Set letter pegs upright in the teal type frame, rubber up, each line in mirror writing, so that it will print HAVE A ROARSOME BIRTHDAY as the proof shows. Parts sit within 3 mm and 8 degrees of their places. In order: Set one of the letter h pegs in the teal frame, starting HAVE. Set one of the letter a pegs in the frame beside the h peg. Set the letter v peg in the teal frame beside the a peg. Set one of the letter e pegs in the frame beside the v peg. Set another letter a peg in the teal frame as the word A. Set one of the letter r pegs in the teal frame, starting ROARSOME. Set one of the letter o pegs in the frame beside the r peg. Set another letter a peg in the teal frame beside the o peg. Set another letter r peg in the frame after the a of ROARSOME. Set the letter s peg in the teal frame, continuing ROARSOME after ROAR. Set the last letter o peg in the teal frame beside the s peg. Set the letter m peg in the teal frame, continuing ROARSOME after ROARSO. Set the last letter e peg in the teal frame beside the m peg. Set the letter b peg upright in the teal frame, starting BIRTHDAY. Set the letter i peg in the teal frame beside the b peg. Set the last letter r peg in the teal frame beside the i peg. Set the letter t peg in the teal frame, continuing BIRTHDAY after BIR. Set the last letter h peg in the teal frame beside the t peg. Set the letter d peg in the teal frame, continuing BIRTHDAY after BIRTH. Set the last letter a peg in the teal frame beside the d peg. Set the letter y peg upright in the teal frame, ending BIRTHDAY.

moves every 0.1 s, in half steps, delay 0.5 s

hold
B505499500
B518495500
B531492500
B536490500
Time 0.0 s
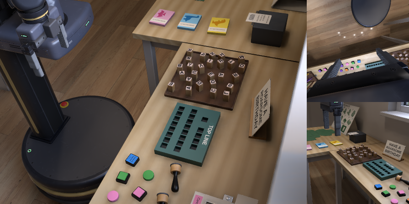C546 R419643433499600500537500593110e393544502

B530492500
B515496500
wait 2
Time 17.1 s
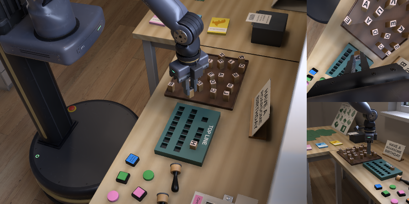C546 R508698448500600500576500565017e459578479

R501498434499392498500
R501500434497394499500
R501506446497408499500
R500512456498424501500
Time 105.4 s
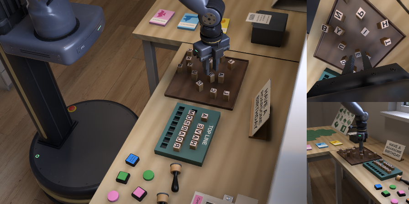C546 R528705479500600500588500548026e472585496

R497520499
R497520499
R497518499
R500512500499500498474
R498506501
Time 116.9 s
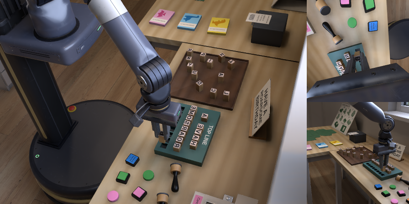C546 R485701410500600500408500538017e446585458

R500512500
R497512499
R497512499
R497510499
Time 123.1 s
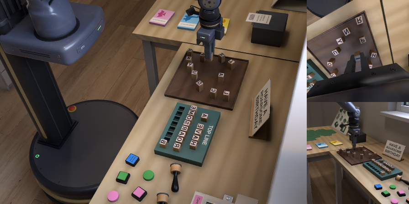C546 R528700496500600500550500586017e471581506

R438498378500560500500
R437500379500562500500
R437500379500562500500
R439498380498560501500
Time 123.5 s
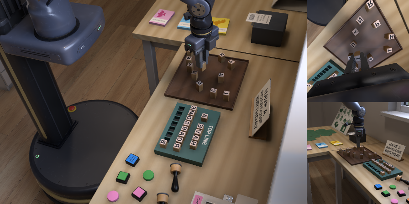C546 R519698476500600500576500564017e466576497

R438498378498560501500
R440500382500560500500
R447506397500552500500
R459510417498542501500
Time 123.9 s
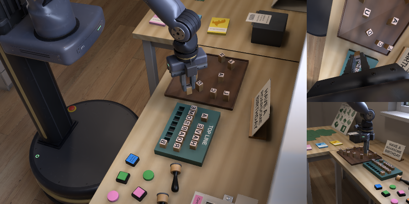C546 R505698450500600501597499523017e458576482

R473512449498526501500
R486510476499512498500
R496506493500504500500
R499502498500502500500
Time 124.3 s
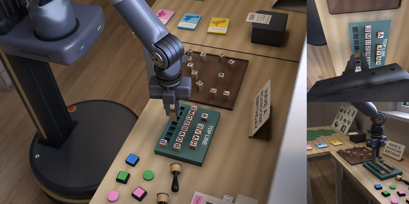C546 R493698424500600501598500478017e451579468

hold
hold
hold
hold
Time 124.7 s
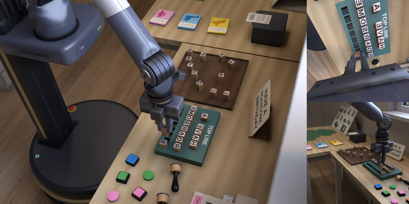C546 R488701415500600500593500462017e447583461

hold
R499498503
hold
R499498503
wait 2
R498508501
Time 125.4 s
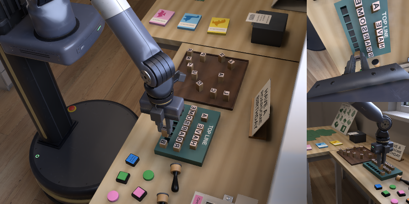C546 R488701415500600500592500462017e447583461

R497516499
R497524499
R497526499500498500500
R498522501
R498514501
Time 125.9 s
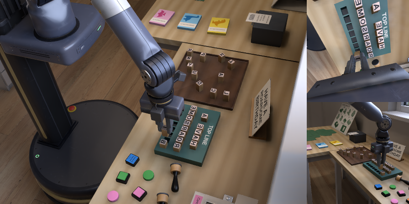C546 R488701415500600500592500462017e447583461

R498512501
R498512501
R498510501
R498508501
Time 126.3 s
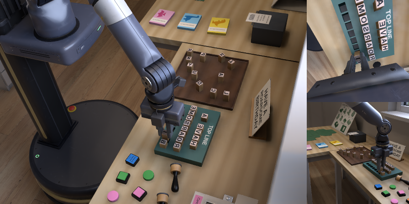C546 R488706415500600500593500462017e449586459

R498504501
hold
hold
R500500500500500500511
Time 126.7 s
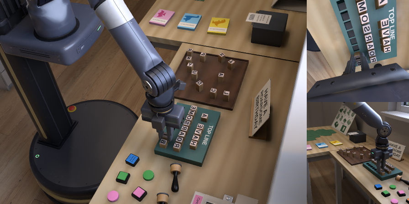C546 R488709415500600500593500462017e449589458

hold
R498498501
hold
R498496501
R498488501
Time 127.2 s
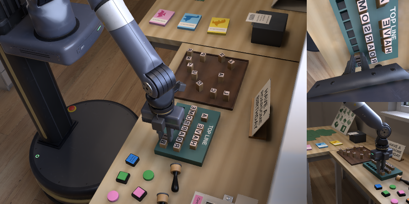C546 R488710415500600500593500462017e450589458

R499476503
R500460507
R502450515
R507464540500502500500
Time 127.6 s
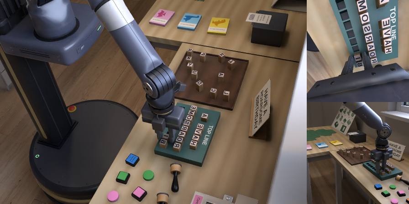C546 R488710415500600500593500462028e450590458

R516484567500504500500
R524496597500504500500
R527498618500504500500
R530498631500504500500
